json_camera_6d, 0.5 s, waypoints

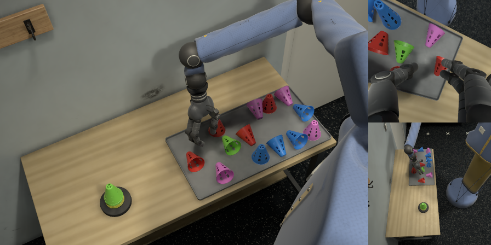R 84 50 1729, 16 78 60, -73 51 -46, 54, tips 0 -39 177, 15 38 178, -15 37 178. Base. Camera 1570, -8 -59 -80
{"arm": {"position": [0.084, 0.050, 1.729], "rotation": [0.664, 0.368, -0.651, -0.731, 0.505, -0.459], "gripper": 0.054, "thumb": [0.000, -0.039, 0.177], "index": [0.015, 0.038, 0.178], "middle": [-0.015, 0.037, 0.178]}, "base": [0.000, 0.000, 0.000]}

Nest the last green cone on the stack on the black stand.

{"arm": {"position": [0.171, 0.030, 1.774], "rotation": [0.358, 0.435, -0.826, -0.848, 0.522, -0.093], "gripper": 0.054, "thumb": [0.000, -0.039, 0.177], "index": [0.015, 0.037, 0.178], "middle": [-0.015, 0.037, 0.178]}, "base": [0.000, 0.000, 0.000]}
